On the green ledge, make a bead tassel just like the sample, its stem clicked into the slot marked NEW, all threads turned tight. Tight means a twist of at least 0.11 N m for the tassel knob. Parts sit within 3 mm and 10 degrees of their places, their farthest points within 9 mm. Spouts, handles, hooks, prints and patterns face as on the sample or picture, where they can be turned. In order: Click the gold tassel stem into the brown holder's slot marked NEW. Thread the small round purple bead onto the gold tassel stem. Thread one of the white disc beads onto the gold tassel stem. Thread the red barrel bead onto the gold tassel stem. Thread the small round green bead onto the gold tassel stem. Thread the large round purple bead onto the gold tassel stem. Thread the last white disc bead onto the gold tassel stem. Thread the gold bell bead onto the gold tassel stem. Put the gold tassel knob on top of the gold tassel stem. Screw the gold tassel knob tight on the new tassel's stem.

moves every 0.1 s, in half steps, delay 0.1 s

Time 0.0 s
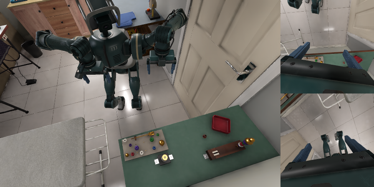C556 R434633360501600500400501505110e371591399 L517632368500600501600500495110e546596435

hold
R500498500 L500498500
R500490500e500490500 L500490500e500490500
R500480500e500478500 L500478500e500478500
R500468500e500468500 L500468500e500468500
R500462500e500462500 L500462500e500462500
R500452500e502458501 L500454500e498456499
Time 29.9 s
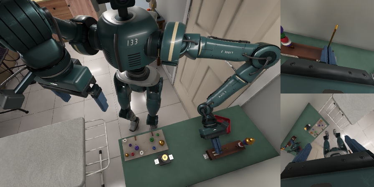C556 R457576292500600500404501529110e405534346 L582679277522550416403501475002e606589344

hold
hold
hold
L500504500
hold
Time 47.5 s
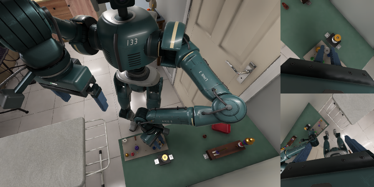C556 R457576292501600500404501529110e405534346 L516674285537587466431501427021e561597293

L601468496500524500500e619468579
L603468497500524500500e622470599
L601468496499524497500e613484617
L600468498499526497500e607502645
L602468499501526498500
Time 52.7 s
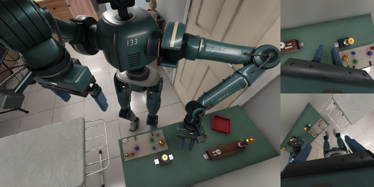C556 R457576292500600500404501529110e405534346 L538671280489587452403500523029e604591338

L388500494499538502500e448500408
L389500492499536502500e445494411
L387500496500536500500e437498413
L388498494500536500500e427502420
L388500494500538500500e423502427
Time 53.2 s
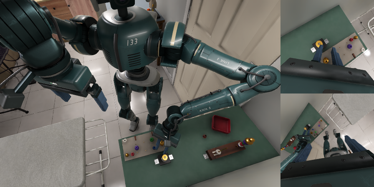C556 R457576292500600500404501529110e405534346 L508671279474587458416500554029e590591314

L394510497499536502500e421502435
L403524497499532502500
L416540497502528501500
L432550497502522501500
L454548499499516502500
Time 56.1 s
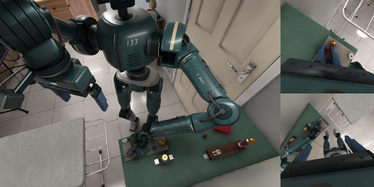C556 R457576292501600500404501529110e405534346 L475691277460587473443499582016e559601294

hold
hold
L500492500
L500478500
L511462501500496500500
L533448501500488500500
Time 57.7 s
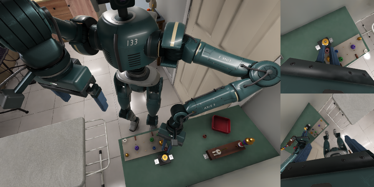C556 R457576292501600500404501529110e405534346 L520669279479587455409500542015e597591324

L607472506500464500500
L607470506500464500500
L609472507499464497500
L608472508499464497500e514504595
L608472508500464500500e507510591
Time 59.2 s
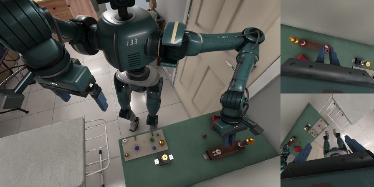C556 R457576292501600500404501529110e405534346 L581653280513586451403500475015e609592372

hold
L502502487502500501500
L506506476504500502500
L504510479
L503514490
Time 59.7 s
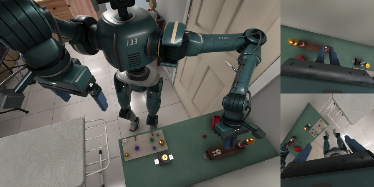C556 R457576292500600500404501529110e405534346 L582654277512587453403500475015e609592369

L501518498
L500524500
L500546500e500506491
L500568500
L499574497499502502500
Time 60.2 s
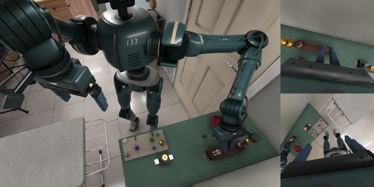C556 R457576292501600500404501529110e405534346 L582663276512587453403500475015e609592366

L500568500
L498548499
L498530499
L498514499
hold
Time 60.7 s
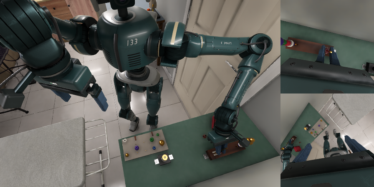C556 R457576292500600500404501529110e405534346 L582676276512587453403500475015e609592359

hold
L500500500500500500510
L498500499500500500509
hold
hold
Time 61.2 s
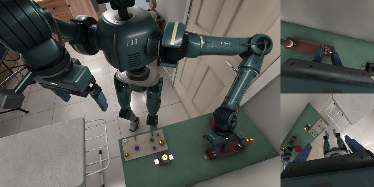C556 R457576292501600500404501529110e405534346 L581676276512587453403500476025e609592359

L501498503
L498494513
L491488527
L472486537500496500500e501508530
L450490544500494500500e500506513
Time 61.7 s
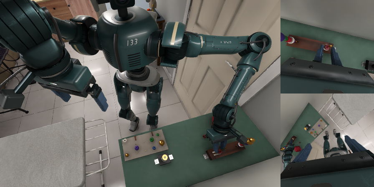C556 R457576292500600500404501529110e405534346 L581675279512587453403500476024e609591361

L424498538500492500500e500492469
L407508533500490500500e496484421
L397512526500490500500e486494392
L397512526499488502500
L396514527499488502500
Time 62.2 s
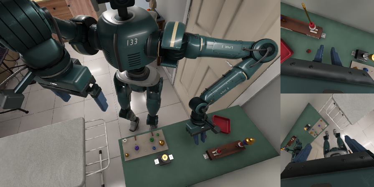C556 R457576292500600500404501529110e405534346 L558675289516587454405500467024e608591350

L398512528499488502500
L398512528500488500500
L396512527500488500500
L395514529500488500500
L398512528500488500500
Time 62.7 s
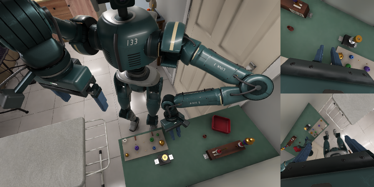C556 R457576292500600500404501529110e405534346 L531678297521587455410500457024e590597314

L406514526502490501500
L421516522501492503500e402536450
L452518516499494502500
L479518505500498500500
L496514500
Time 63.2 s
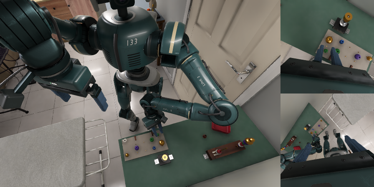C556 R457576292500600500404501529110e405534346 L513682302525586456413500451024e563608297

hold
L500500500
hold
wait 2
L502508501
L501518503503500499500
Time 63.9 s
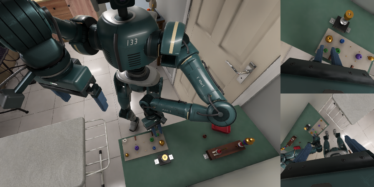C556 R457576292501600500404501529110e405534346 L512683302525587456413500451024e562609297

L499528502
L499532502
L499526502
L500516500
L500508500
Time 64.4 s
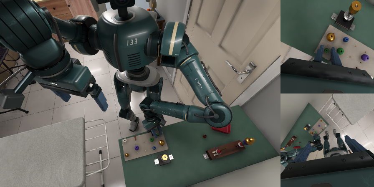C556 R457576292501600500404501529110e405534346 L512690303525587458413501451024e561612297

hold
hold
hold
L500500500500500500476
hold
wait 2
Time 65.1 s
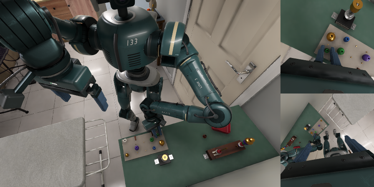C556 R457576292501600500404501529110e405534346 L512691303525587458413501451016e561613297

hold
hold
L500492500
L500476500
L513456496500502500500
L537442490500504500500
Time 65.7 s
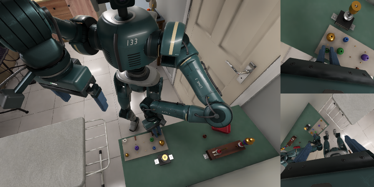C556 R457576292501600500404501529110e405534346 L512688303525587458413501451015e561612297

L564438481498508499500
L585448474498510499500
L598454472498510499500
L601458471500510500500
L601460471501510498500
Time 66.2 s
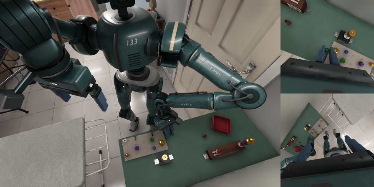C556 R457576292501600500404501529110e405534346 L529674297522587456410501457015e585597310

L603458470499512497500
L602456472498512499500
L603456474498510499500
L601456473499510497500
L601456473499512497500
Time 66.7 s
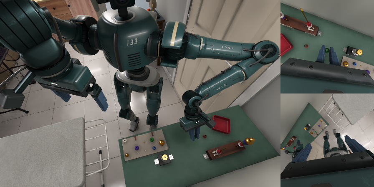C556 R457576292501600500404501529110e405534346 L555663290517587453406500466015e608590350

L596462471500510500500
L587470466500508500500
L567480467499506497500
L540488475499504497500
L519496485500502500500
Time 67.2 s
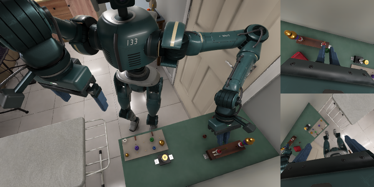C556 R457576292501600500404501529110e405534346 L578654281513587452403500474015e609588370

L507498495
Le496508503
hold
hold
hold
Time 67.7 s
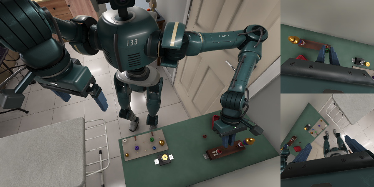C556 R457576292500600500404501529110e405534346 L581654280513587451403500475015e609589370

L504504488
L507506479502502501500
L505510482
L502512492503500499500
L501516498
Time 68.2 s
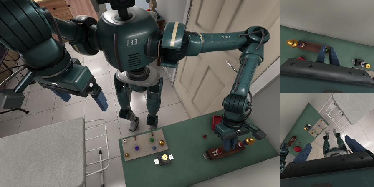C556 R457576292500600500404501529110e405534346 L582655277512587452403500476015e609589367

L501520498500500500500
L501536498
L500552500
L498560499
L498556499
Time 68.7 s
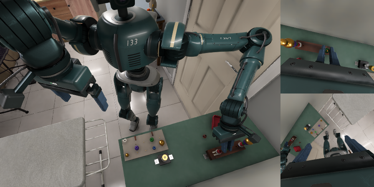C556 R457576292500600500404501529110e405534346 L582661276512587453403500475015e609589364

L500542500
L500524500e497506492
L500512500e498508499
hold
L500502500
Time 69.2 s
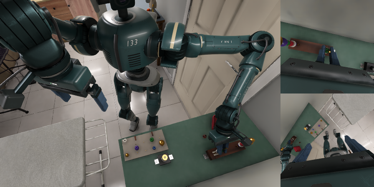C556 R457576292501600500404501529110e405534346 L582672276512587453403500475015e609590360

hold
L500502500500500500517
hold
hold
hold
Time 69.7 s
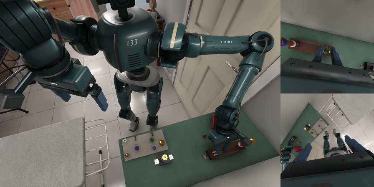C556 R457576292501600500404501529110e405534346 L582673276512587452403500475026e609590360

L499498502
L497492514
L489488526
L466488534
L438490533
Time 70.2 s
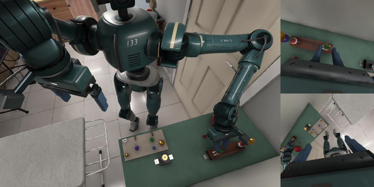C556 R457576292500600500404501529110e405534346 L580671280512587453403500475032e609589362

L413500520
L398508506
L390512500
L388514499
L387514500499500502500e456510367
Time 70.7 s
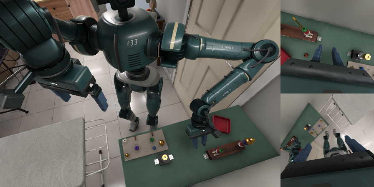C556 R457576292500600500404501529110e405534346 L555672284513587453403500475032e607590348

L389512501e438506367
L390510500
L389514501
L389514501
L388512503
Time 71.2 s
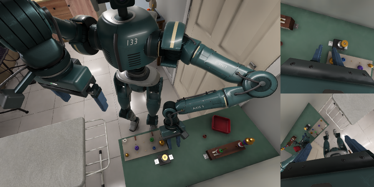C556 R457576292500600500404500529110e405534346 L529675284513587452403500475032e590594314

L388512503e388526420
L387512500499500502500e382524432
L389512501
L391512502
L398512501
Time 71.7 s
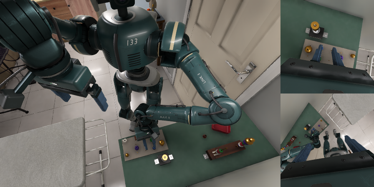C556 R457576292500600500404501529110e405534346 L497678284513586451403500475032e560601294

L414514501
L445518501
L477520502
L496514500
L500506500
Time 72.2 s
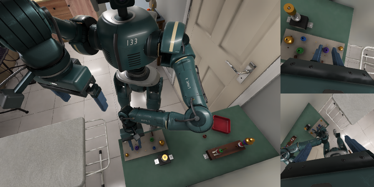C556 R457576292500600500404501529110e405534346 L482683285513586451403500475032e541607290

hold
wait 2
L500508500503500499500
L500518500
L499528502
L500530500
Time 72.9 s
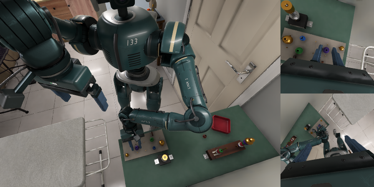C556 R457576292501600500404501529110e405534346 L482685285513587452403501475032e541608291

L502524501
L502516501
L500508500
hold
hold
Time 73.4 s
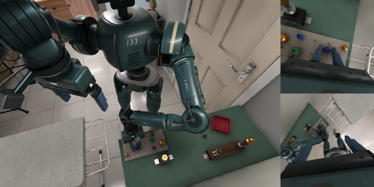C556 R457576292501600500404501529110e405534346 L482690285513587452403501475032e540611291

L500500500501500498468
hold
L498500499500500500500
hold
L500498500
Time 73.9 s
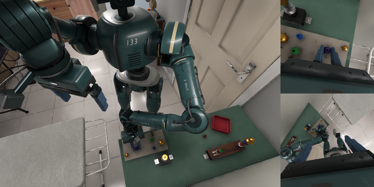C556 R457576292501600500404501529110e405534346 L482690285513587453403501475022e540611291

L502484501
L504466500
L527450500
L555444499
L581450499e585456510
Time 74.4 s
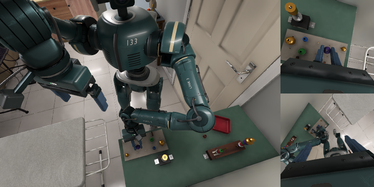C556 R457576292501600500404501529110e405534346 L485682285513587453403501475022e543608291

L602462499e603456524
L608468499e613460538
L608470499498500499500e614460550
L608470499e613464565
L609468498
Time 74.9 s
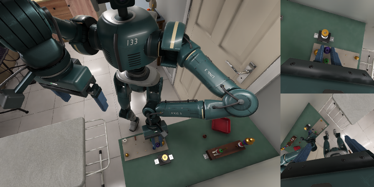C556 R457576292501600500404501529110e404534346 L512672285513587452403501475022e570597298

L609468498
L611468499
L610468500
L610470500
L611468499
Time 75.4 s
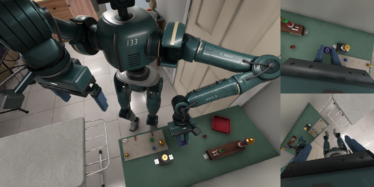C556 R457576292501600500404501529110e405534346 L541664284512587452403500475022e599591327

L610468500499498497500
L612468501
L608470499e511508623
L600474493e502506593
L586478486e498502560
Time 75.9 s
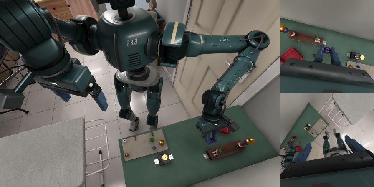C556 R457576292501600500404501529110e405534346 L569656284513587452403500475022e609592364

L560486484e500500531
L536494487e500504513
L515498492e501500503
L505500498500500500500
hold
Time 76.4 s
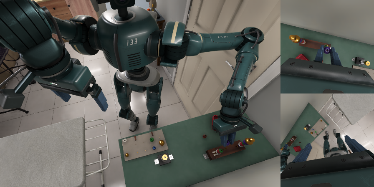C556 R457576292500600500404501529110e405534346 L581653281513587452403500475022e609592372

hold
hold
L501502489
L502504479502500501500
L503508477
L505510482502502501500
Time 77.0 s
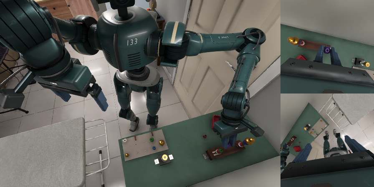C556 R457576292501600500404501529110e405534346 L581654278512587452403500475022e609592370

L504512493
L501516498
L500526500
L500536500
L500546500e500502487
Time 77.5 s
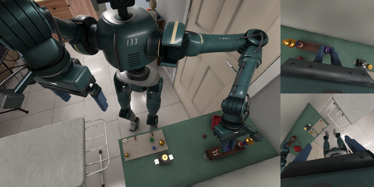C556 R457576292501600500404501529110e405534346 L582659277512587453403500475022e609591367

L498548499e499508484
L498538499e500504487
L498524499
L500512500
hold
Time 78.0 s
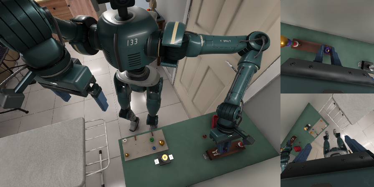C556 R457576292500600500404501529110e405534346 L582668277512587453403500475022e609592363

hold
L500500500500500500510
L500500500500500500509
hold
hold
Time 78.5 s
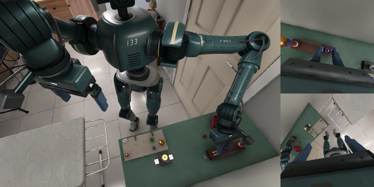C556 R457576292500600500404501529110e405534346 L581668277512587453403500476031e609592363

L498496508
L493490521
L476488533
L448490536
L420498533e499506479
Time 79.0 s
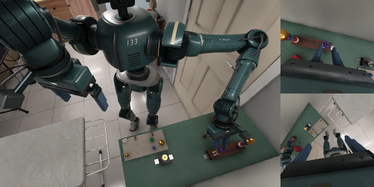C556 R457576292500600500404501529110e405534346 L578666282512587453403500475031e609592366

L400508520
L387514509
L385518508499500502500
L383516509
L382516511e442506351
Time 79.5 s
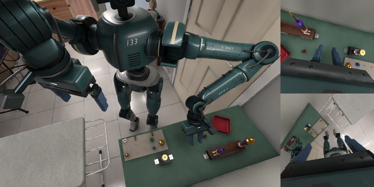C556 R457576292500600500404501529110e405534346 L554669286512587452403500476031e607591347

L384516512e422518354
L384518512
L383516509499498502500
L383516509
L384514512
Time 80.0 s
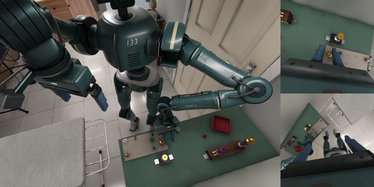C556 R457576292500600500404500529110e405534346 L523673289513587452403500475031e585596309

L384514512
L385516513e374530444
L385516513e370520456
L386514511e375522472
L384514510e381526486
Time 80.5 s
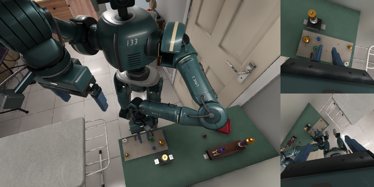C556 R457576292500600500404500529110e405534346 L490677292513586451403500475031e551605292

L391514511
L398516510
L422518507
L460522504
L488518501
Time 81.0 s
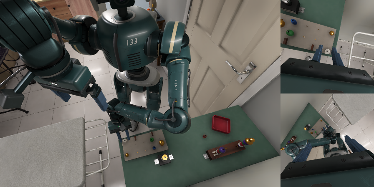C556 R457576292500600500404501529110e405533346 L465682295513586451403501475031e524612291

L497510501
hold
L500500500
hold
hold
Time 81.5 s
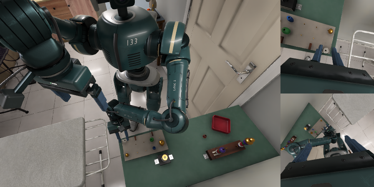C556 R457576292501600500404501529110e405533346 L464684295513586451403500475031e522613292

hold
L500508500503500499500
L500518500
L501528503
L501530503
L500526500
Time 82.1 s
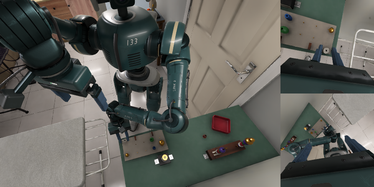C556 R457576292501600500404501529110e404533346 L464687295513587452403501475031e522615293

L500516500
L500508500
hold
hold
hold
